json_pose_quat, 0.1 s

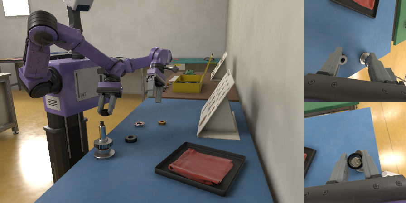R 360 -146 182, 29 -65 -70, -92 -40 -1, 32. L 454 65 200, 23 -54 -81, -1 -83 55, 58. Base. Camera 1025 -782 466, -55 79 -27, 83 56 -2
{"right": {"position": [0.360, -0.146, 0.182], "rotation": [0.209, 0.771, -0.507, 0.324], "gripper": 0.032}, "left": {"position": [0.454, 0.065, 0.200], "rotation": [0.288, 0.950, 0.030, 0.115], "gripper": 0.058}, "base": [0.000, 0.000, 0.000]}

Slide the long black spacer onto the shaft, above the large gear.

{"right": {"position": [0.350, -0.140, 0.176], "rotation": [0.208, 0.772, -0.509, 0.320], "gripper": 0.022}, "left": {"position": [0.454, 0.066, 0.200]}}
